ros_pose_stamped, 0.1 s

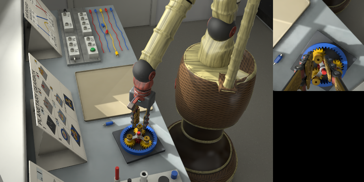R 340 451 78, 0 0 -100, -94 35 0, 29. Base. Camera 265 1357 1085, 8 -73 -67, -99 -14 4
pose: {position: {x: 0.3398, y: 0.4511, z: 0.0778}, orientation: {x: -0.569, y: 0.823, z: 0.001, w: 0.001}}
gripper: {position: 0.0286}
base: {forward: 0.0000, left: 0.0000, turn_left: 0.000}

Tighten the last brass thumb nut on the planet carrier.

pose: {position: {x: 0.3398, y: 0.4518, z: 0.1046}, orientation: {x: -0.579, y: 0.815, z: 0.002, w: 0.009}}
gripper: {position: 0.0686}
base: {forward: -0.0001, left: -0.0001, turn_left: 0.000}
